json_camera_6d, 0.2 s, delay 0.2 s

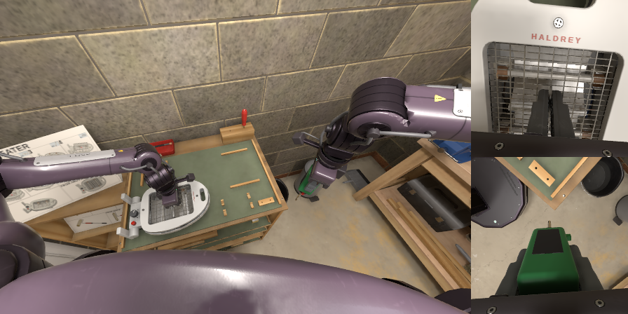R 231 75 500, 0 58 81, 48 -72 51, 42. L -240 182 682, 0 59 81, 27 78 -56, 3. Base. Head 5 54. Camera 741, 0 -59 -81
{"right": {"position": [0.231, 0.075, 0.500], "rotation": [-0.880, -0.386, 0.278, 0.476, -0.717, 0.510], "gripper": 0.042}, "left": {"position": [-0.240, 0.182, 0.682], "rotation": [0.962, -0.221, 0.160, 0.272, 0.780, -0.563], "gripper": 0.003}, "base": [0.000, 0.000, 0.000], "head": [0.086, 0.942]}

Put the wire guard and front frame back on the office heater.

{"right": {"position": [0.231, 0.074, 0.499], "rotation": [-0.880, -0.386, 0.278, 0.475, -0.717, 0.510], "gripper": 0.031}, "left": {"position": [-0.242, 0.184, 0.685], "rotation": [0.962, -0.220, 0.160, 0.272, 0.781, -0.563], "gripper": 0.000}, "base": [0.000, 0.000, 0.000], "head": [0.086, 0.942]}
